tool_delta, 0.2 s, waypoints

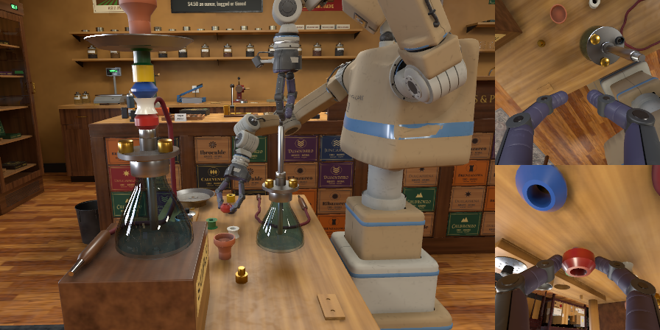R -75 411 1172, -30 87 -40, 81 0 -59, 33, tips 0 -24 146, 0 26 146. L 92 77 895, 0 100 0, 42 0 91, 22, tips 0 20 146, 0 -19 147. Base. Camera 462, 0 22 97, 100 1 0

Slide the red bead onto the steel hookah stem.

R467519453491500485485t500513496i500480493 L500500500500500501499t500500500i500500500 B500500501
